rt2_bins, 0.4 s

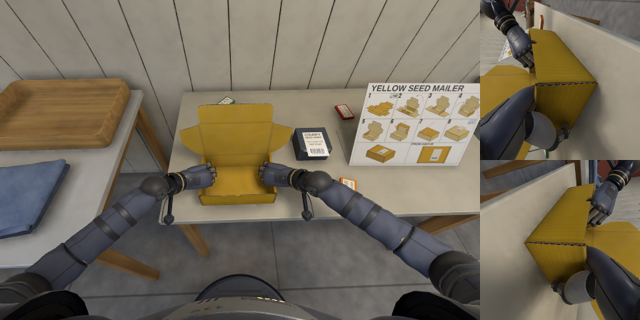R 520 -113 25, 67 -2 -74, 2 100 -1, 4, tips 17 42 123, 21 60 123, 4 61 124, -12 62 120, -27 62 109. L 512 128 28, 69 2 -73, -6 100 -2, 12, tips 16 -33 123, 21 -59 124, 5 -60 127, -12 -61 121, -27 -62 109. Base. Head 0 55. Camera 121 0 686, 58 0 -82, 0 -100 0

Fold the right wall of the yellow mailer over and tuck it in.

0 128 128 126 126 130 127 255 128 128 128 128 128 128 128 128 128 128 128 128 128 128 128 125 129 147 130 144 130 40 127 157 129 128 96 129 127 103 127 128 103 129 126 101 126 128 128 128 128 128
